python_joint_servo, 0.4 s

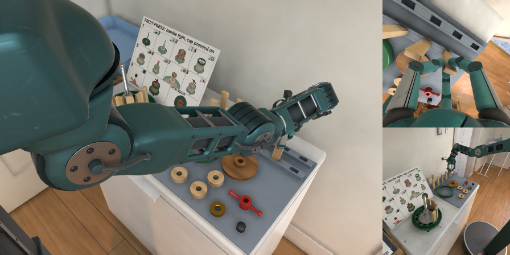R joints -5 56 34 40 -93 76, 643 123 113, 10 3 -99, 30 -95 0, 10, tips 0 -12 151, 12 7 152, -13 7 151. Torso joints 759. Base. Camera 79 -269 789, 36 61 -71, 87 -50 1
arm.servo_j([-0.086, 0.971, 0.594, 0.704, -1.628, 1.334])
arm.gripper.move(0.010)
arm.move_thumb(0.000, -0.012, 0.151)
arm.move_index(0.012, 0.007, 0.152)
arm.move_middle(-0.013, 0.007, 0.151)
torso.move(0.759)
base.move(0.000, 0.000, 0.000)

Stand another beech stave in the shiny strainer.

arm.servo_j([-0.087, 0.958, 0.712, 0.711, -1.707, 1.404])
arm.gripper.move(0.000)
arm.move_thumb(0.000, -0.007, 0.148)
arm.move_index(0.002, 0.002, 0.147)
arm.move_middle(-0.003, 0.002, 0.146)
